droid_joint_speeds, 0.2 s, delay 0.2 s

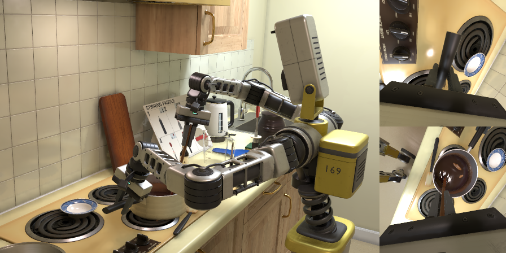R joints 107 -3 -82 75 -80 90 -54, 417 125 243, 10 18 -98, 70 69 19, 9. L joints 67 80 -68 109 -108 71 122, 465 402 93, 41 4 -91, 91 2 42, 23. Torso joints 465. Base. Camera -375 1341 673, 52 -81 -25, -83 -55 4

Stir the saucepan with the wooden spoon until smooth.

[-0.07, -0.43, 0.00, -0.67, -0.13, -0.27, -0.26, 1.00, 0.00, 0.00, 0.00, 0.00, 0.00, 0.00, 0.00, 0.84, 0.000, 0.000, 0.000, 0.00]
